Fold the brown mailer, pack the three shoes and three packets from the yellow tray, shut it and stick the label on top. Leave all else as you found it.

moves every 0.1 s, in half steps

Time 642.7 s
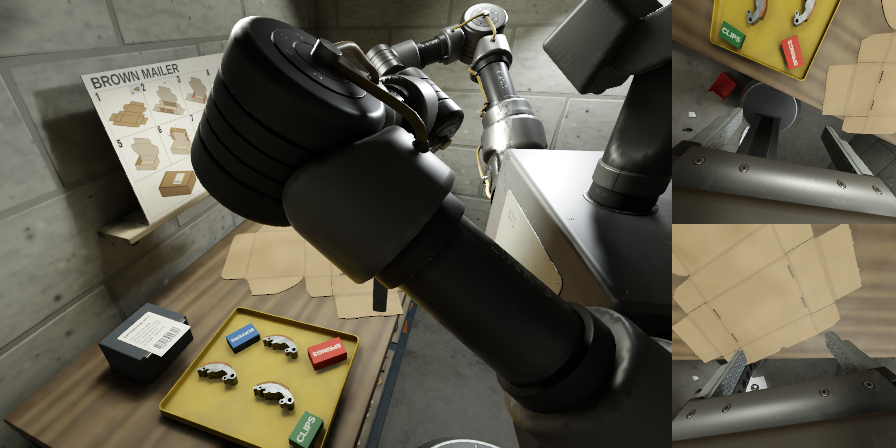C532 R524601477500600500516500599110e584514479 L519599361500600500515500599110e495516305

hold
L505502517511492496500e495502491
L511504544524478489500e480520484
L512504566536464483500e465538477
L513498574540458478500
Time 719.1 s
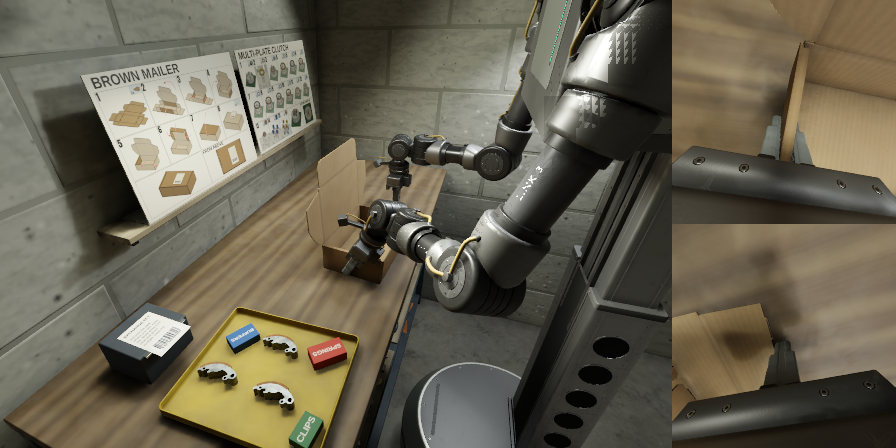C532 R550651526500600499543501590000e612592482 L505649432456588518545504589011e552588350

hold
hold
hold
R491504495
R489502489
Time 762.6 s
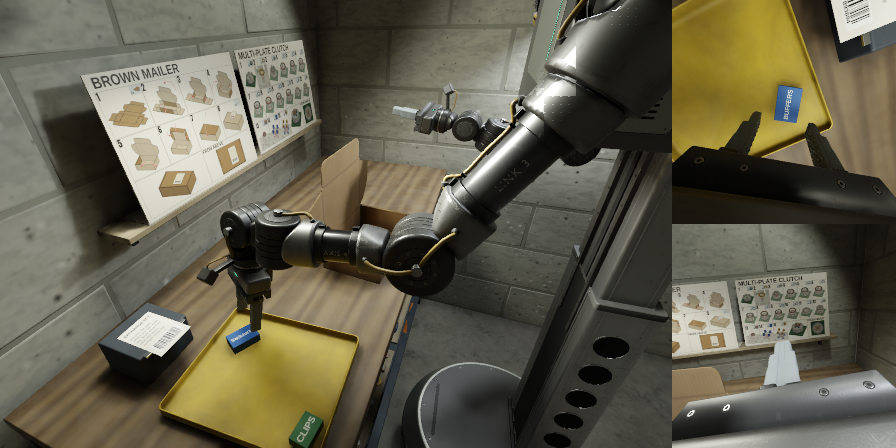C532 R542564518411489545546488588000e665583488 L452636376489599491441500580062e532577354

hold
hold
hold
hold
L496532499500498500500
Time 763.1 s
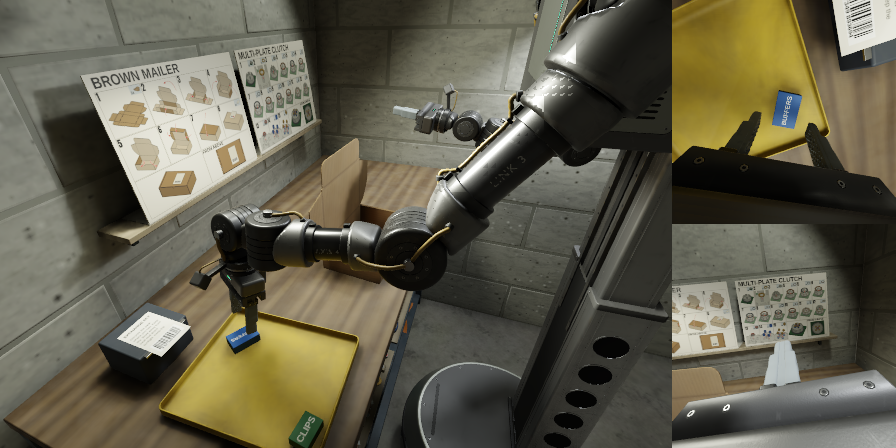C532 R542564518412489545546488588000e665583488 L451636375490599491439500579062e529575354

L492562497
L491576495500496500500
L492562497
L496534499
L500514500
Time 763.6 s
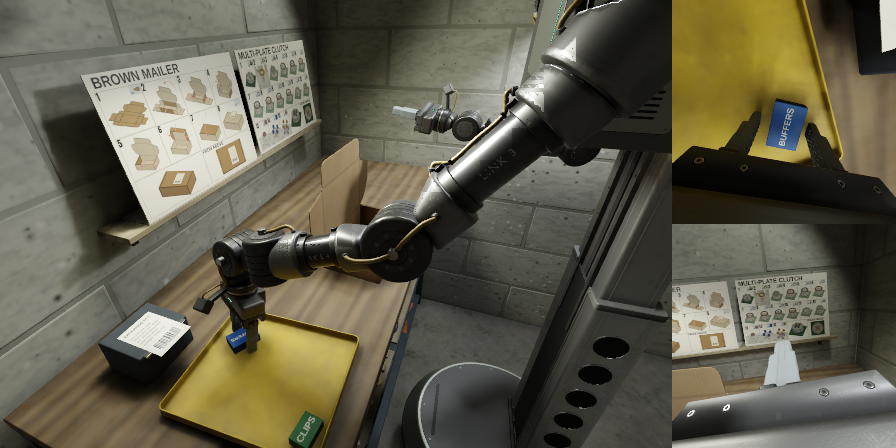C532 R542564518411489545546488588000e665583488 L449649375490599491437501578062e524572355

hold
L500500500500498500469
hold
L500500500500500500500
hold
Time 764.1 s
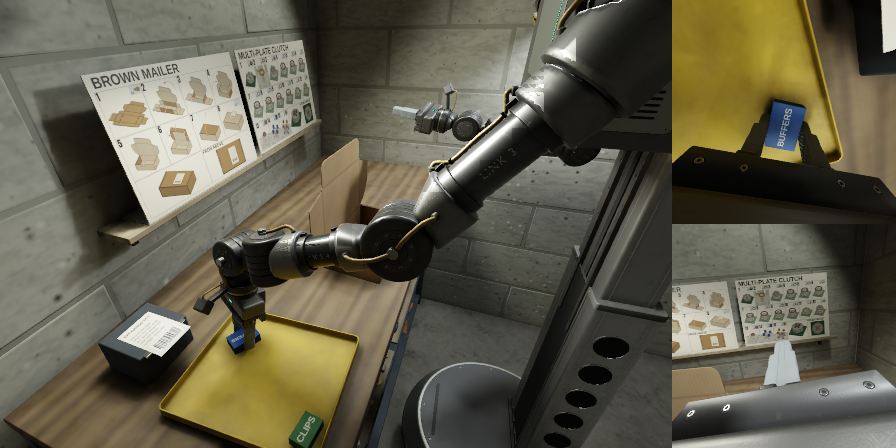C532 R542564518411489545546488588000e665583488 L449649375490599491437501577039e524572355

hold
hold
hold
L500500500500500500490
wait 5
L500452503498518509500
L504406508496538518500
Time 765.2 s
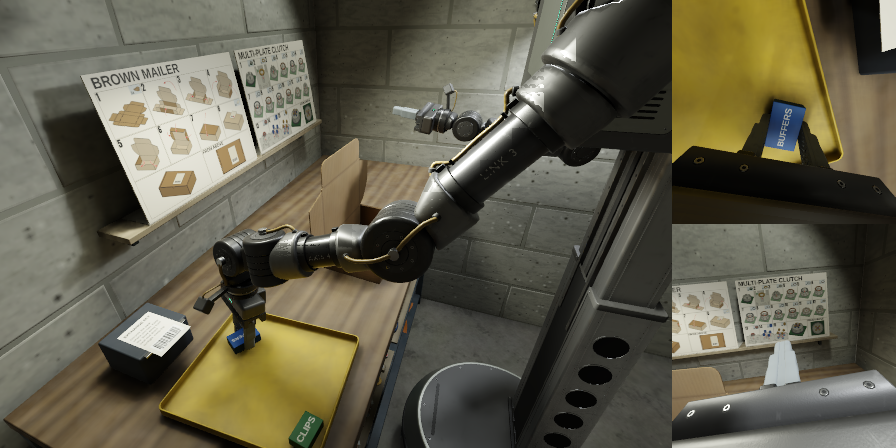C532 R542564518411489545546488588000e665583488 L449647375489599491439500579038e525573354

L529388525494556523500
L560410547493560522500
L585438567493558522500
L595458580493556522500
L600472584494554521500
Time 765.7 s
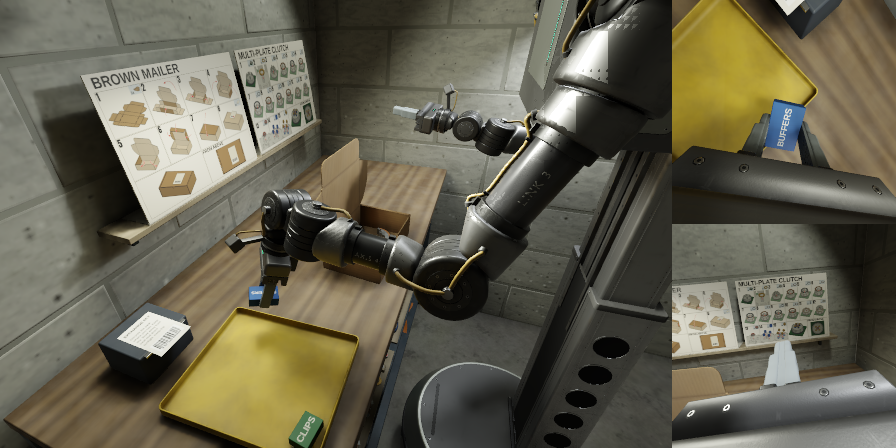C532 R542564518412489545546488588000e665583488 L463627386466594497481497598038e545585347

L601476585495552519500
L601476585495552519500
L600476586495552519500
L597480597496552515500
L590488609498548509500
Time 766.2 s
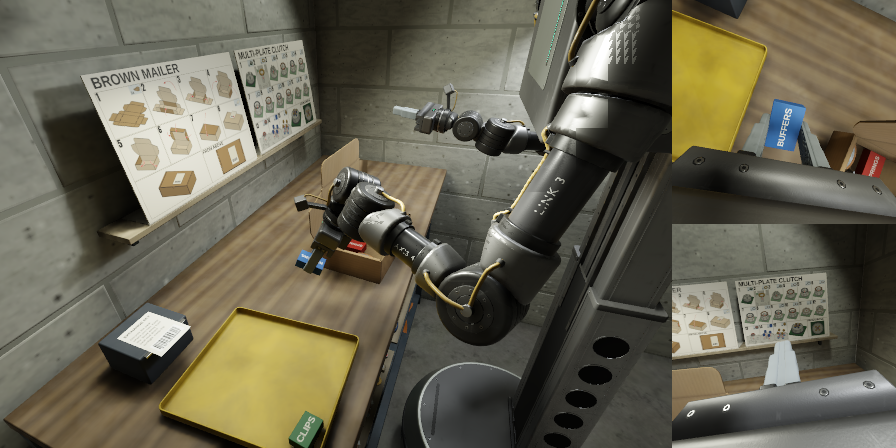C532 R542564517411489545546488588000e665583488 L486621407453588510523502597038e551586338

L578496620500544503500
L569502626503540500500e484498559
L565506628504540495500e487498574
L564504629504540495500e488496580
L563504626504538495500
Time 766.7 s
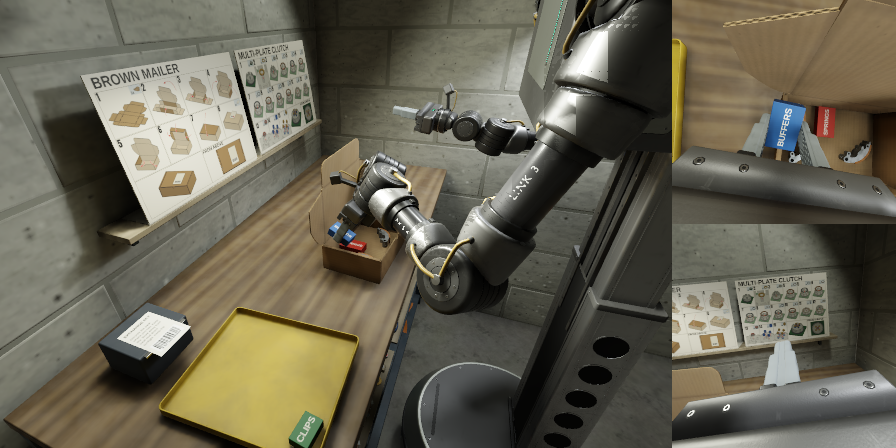C532 R542564518412489545546488588000e665583488 L503621436459587526554500584038e547585351

L565504625504538495500
L563504624504536495500
L562508622502536497500
L553534610496532492500
L539564589489528489500
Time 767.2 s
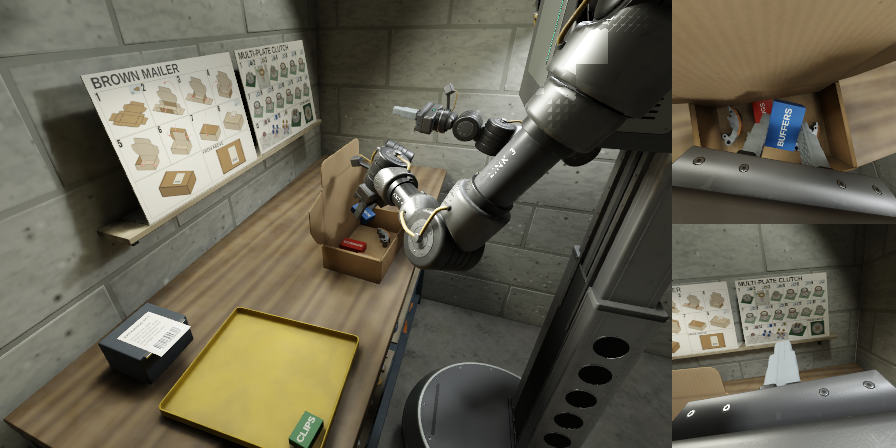C532 R542564518412489545546488588000e665583488 L517623463470588537575497567038e544582371

L520596552480516487500e488468580
L504612521476506489500
L497604498477500490500
L498580493482500491500
L499546494
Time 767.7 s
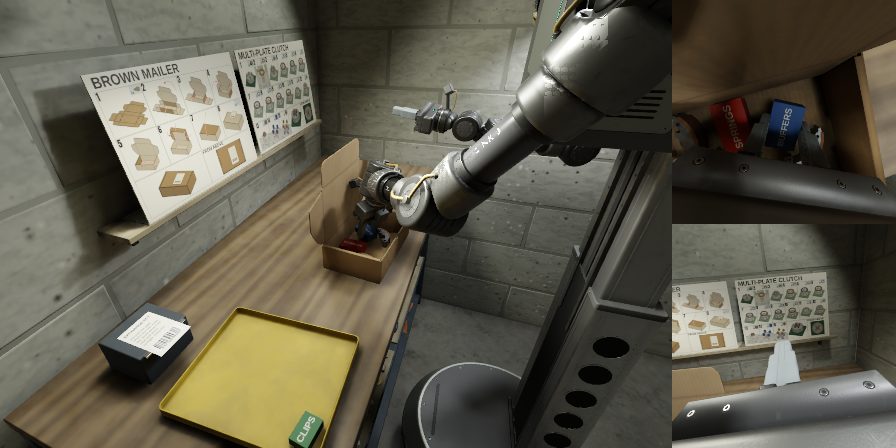C532 R542564518412489545546488588000e665583488 L520645472482595525581500559038e543575387

hold
hold
hold
L500502497500498500510
hold
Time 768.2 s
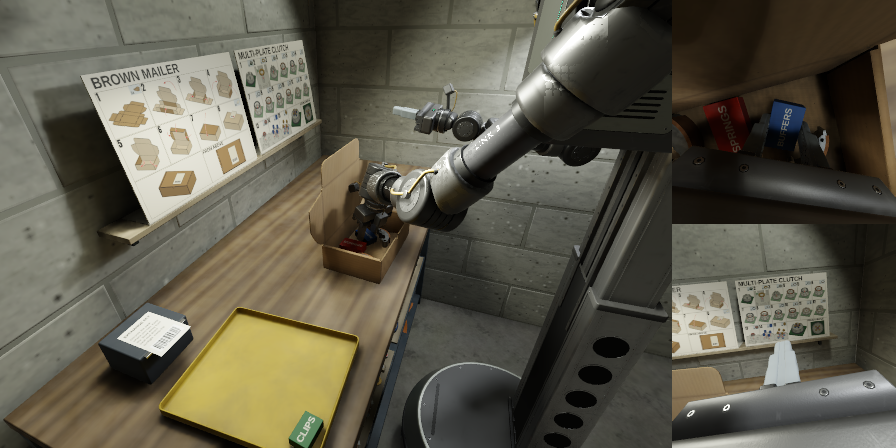C532 R542564518411489545546488588000e665583488 L520649472483596522580501559043e543574389

hold
hold
L501496498501498498500
L506456499510478497500
L507410498520452498500
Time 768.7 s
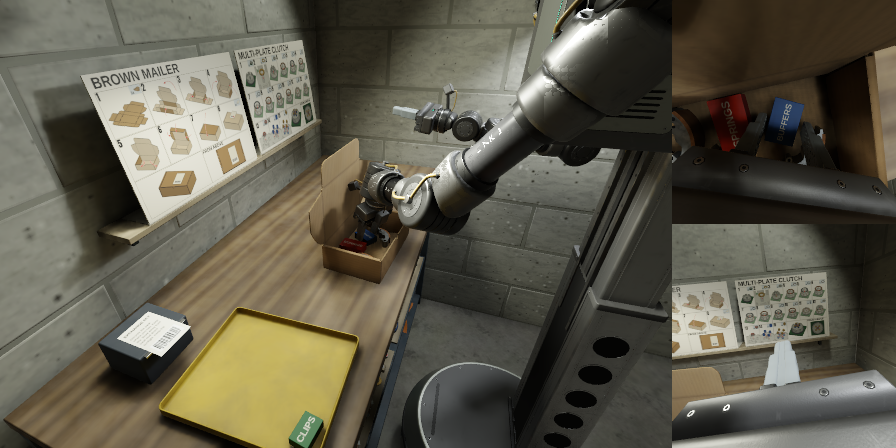C532 R542564518411489545546488588000e665583488 L520647471483596523578499563048e544575387

L506384492528434497500
L500386480528430497500
L482416448517448495500
L461446413505470494503
L444476387497486495500
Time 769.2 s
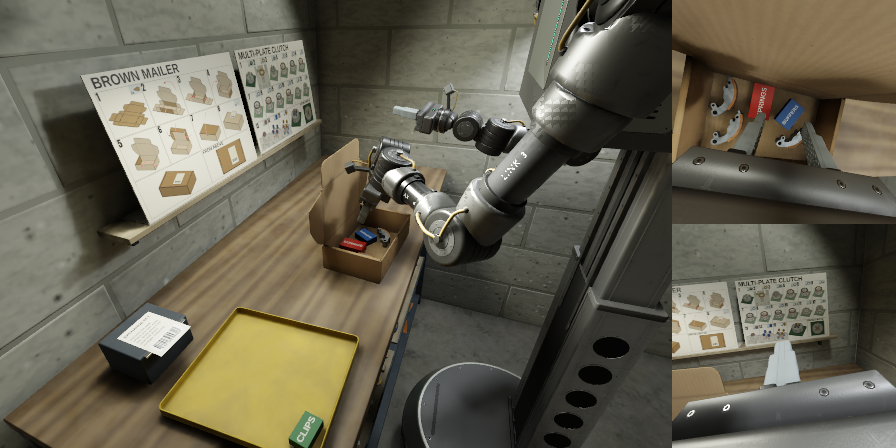C532 R542564518411489545546488588000e665583488 L517623460475593529542484589051e554584376

L438490375494492495500
L438496372492494494500
L443500379492494494500
L460500415
L481500460
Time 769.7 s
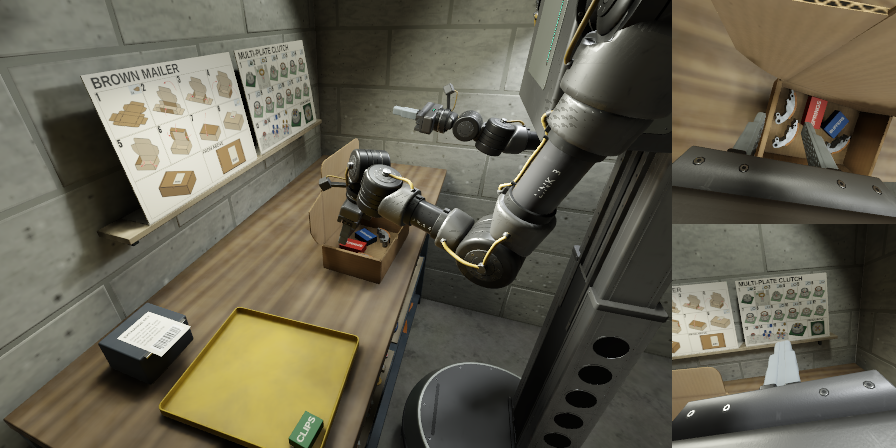C532 R542564517411489545546488588000e665583488 L505623435478595524538486591051e567589371

Le501504488
hold
L490500474498498499503
L468498431495496496500e515504494
L450500392494494495504
